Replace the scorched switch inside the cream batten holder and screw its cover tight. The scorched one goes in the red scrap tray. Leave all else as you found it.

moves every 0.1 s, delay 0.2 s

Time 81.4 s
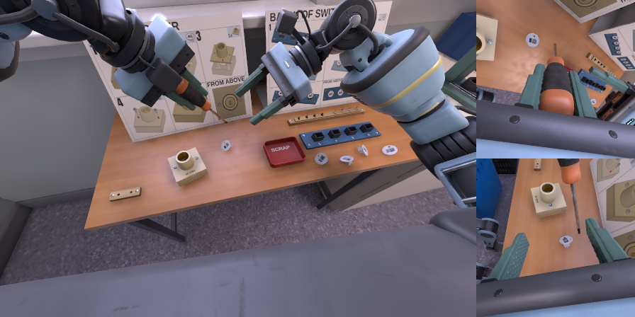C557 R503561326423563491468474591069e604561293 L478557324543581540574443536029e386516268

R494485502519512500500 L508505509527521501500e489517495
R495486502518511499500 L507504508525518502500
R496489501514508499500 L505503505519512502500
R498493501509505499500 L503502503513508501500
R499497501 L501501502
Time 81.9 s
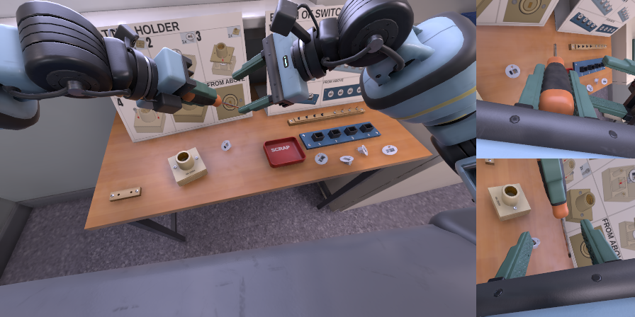C557 R500553327426560530486442581062e606556293 L483559329559561553579443477029e381524266

R499499500501501500500
L500499500500500500500
hold
R500501501 L500500500
R496505503
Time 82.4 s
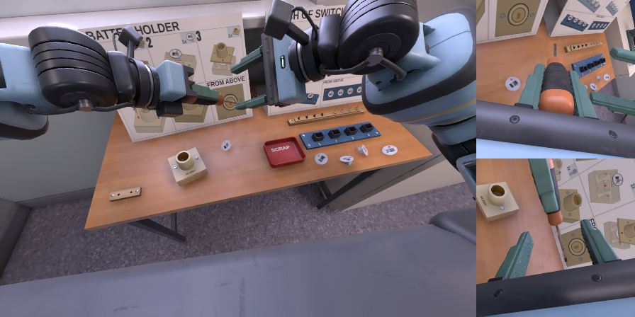C557 R499551327427558536488438578062e606556294 L483560330561557555578446469029e381526266

R490509505
R483515508
R478519510
R478518510
R481516509
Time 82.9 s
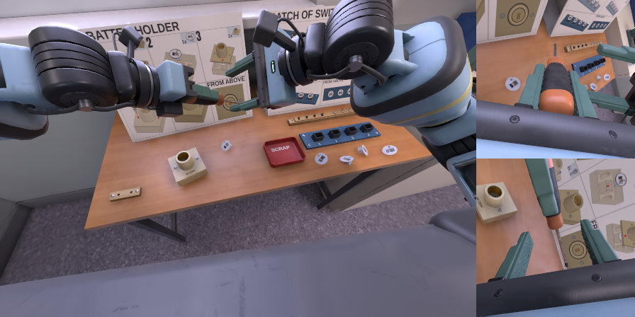C557 R494557330427559535488438578062e600559296 L483560330561557555578446469029e381526266

R486511506
R491507504
hold
hold
R500500500499500500460
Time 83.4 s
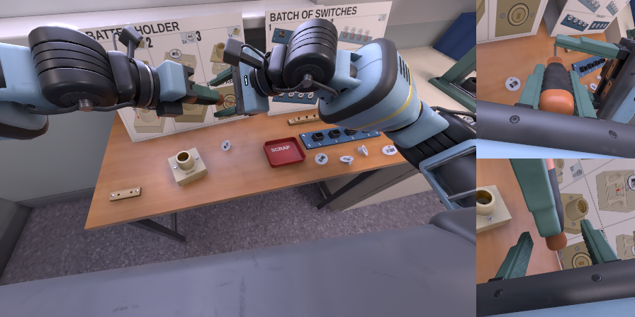C557 R486563334427559536488438578062e594562298 L483560330561557555578446469029e381526266

R500500500499500500460
R500499500500500500460
R500499500500500500460
R500500500500500500470
hold
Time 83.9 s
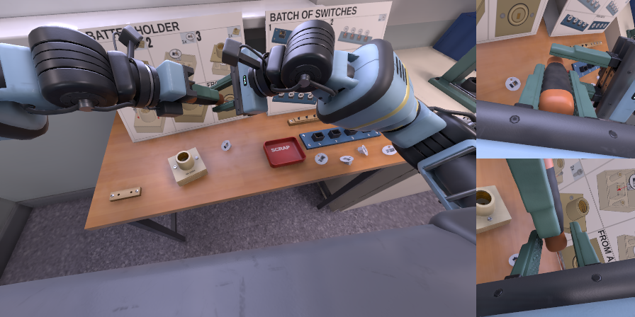C557 R486563334427559535488439578027e594562298 L483560330561556555578446469029e381526266

hold
hold
L500500500500500500526
hold
hold
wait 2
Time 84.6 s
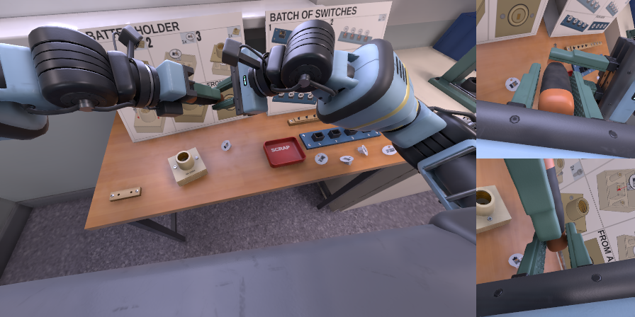C557 R486563334427559535488439578026e594562298 L483560330561556555578446469053e381526266

hold
L498498497
L493493493
L485486487500500500508
L476480480e481489474
R501501499501499498500 L472481475502504503503
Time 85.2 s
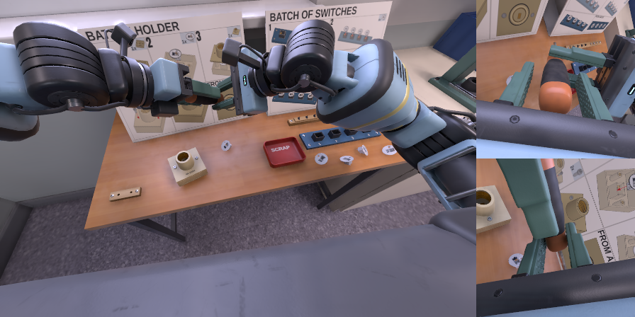C557 R486563334427559535488439578026e594562298 L481558328561556555578446469056e379525264

R504504498503496494500 L471490475504509507500
R508510496506491488500 L473506478507514513500
R512516494508486481500 L476522481510521518500
R516519492509482477500 L477531483511526521500
R518520492509479475500 L477534484512528521500
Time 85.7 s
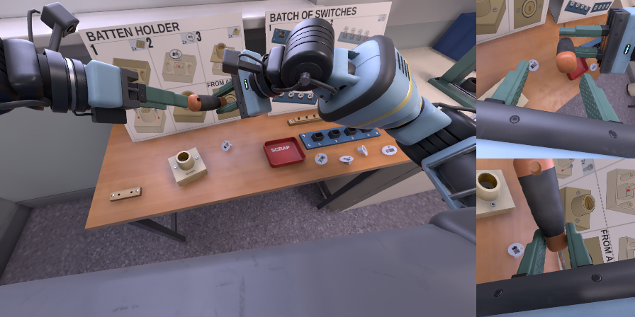C557 R488566332432566532472437572026e595560298 L467554315561561550579460452065e368523249

R519521491508477475500 L479535485512527519500e493510487
R518520490506475476500e495483505 L483536487510524515500e494510490
R519519491505474476500 L488531491507517510500e496510494
R519518491504473477500 L494524495504509506500
R519520490501472478500 L498515498501504503500
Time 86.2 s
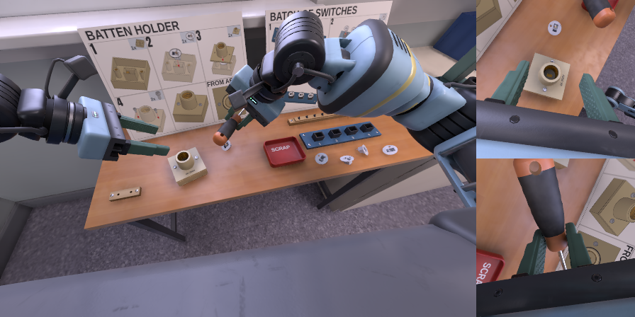C557 R499578327460590519418456536026e593549301 L455574307559573534552498415065e363530240

R519519491499472479500
R519519491498472480500 L499501500500500500500
R517520491497473482500
R514523493496478486500 L500500500
R509527495497485491500
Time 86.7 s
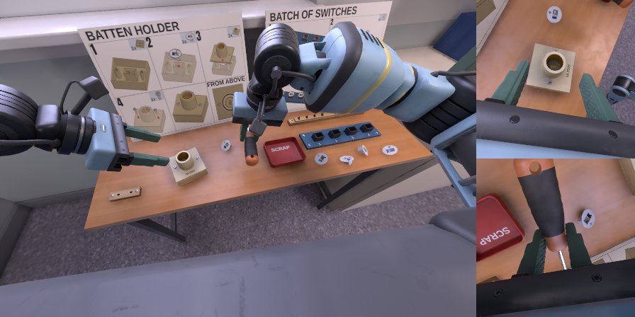C557 R509589322491600504401492487026e588546303 L454578306558574533549500413065e363532240

R505529497498492495500
R502527499
R500521500
R500514500
R500508500
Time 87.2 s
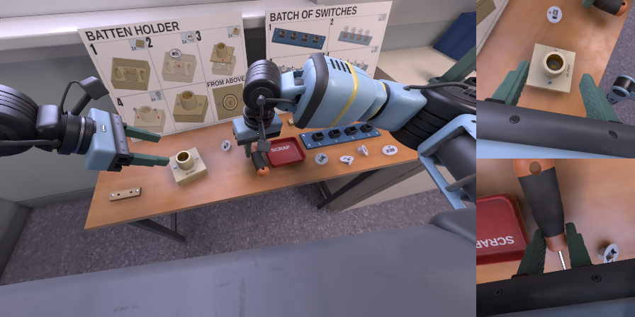C557 R512603321500600500404500473026e586552303 L455578306558574533549500413065e363532240

R500504500
R500502500500500500516
hold
hold
hold
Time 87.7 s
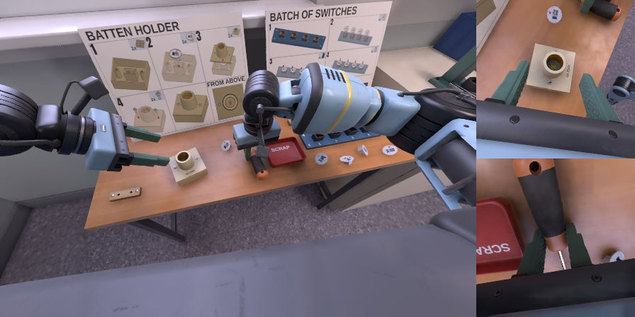C557 R512606321500600500404500473026e586553303 L455578306558574533549500413065e363532240

hold
hold
hold
hold
hold
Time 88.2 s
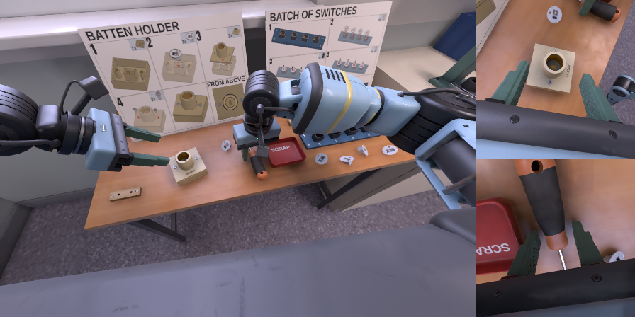C557 R512605321500600500404500473042e586553303 L455578306558574533549500413065e363532240

hold
R500492500
R500483500
R499470500501502500500
R498463499502505501504
R493467497503513503500
R489478495505522504508
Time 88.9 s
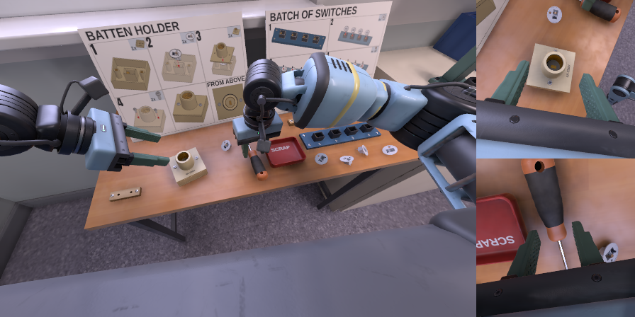C557 R512598321500600500403500474042e586550303 L455578306558574533549500413065e363532240

R485488493506530506500
R482495491507535508505e496500501
R481498491506537510500e494501501
R481498491506537512506
R481498491505537513500
